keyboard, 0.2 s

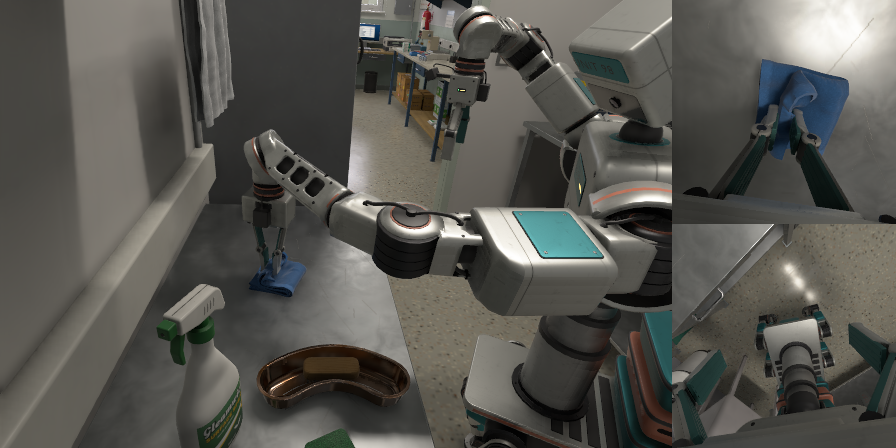R 302 299 954, 0 100 0, 43 0 90, 144. L -119 533 768, 0 100 0, 97 0 -23, 14. Camera 1474, 3 48 88, 100 -6 0

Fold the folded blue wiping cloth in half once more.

L> a3 r9 w1 z34
